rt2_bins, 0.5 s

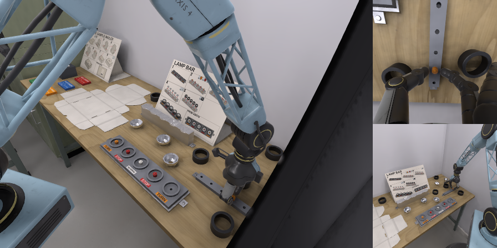R 421 -514 889, 1 0 -100, 90 -43 1, 26, tips 0 -26 176, 30 125 157, 0 23 178, -30 124 157. Camera -55 -470 1487, 79 22 -58, 30 -95 4

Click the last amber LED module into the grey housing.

0 128 128 127 128 128 128 235 128 134 128 128 128 128 128 122 128 128 128 128
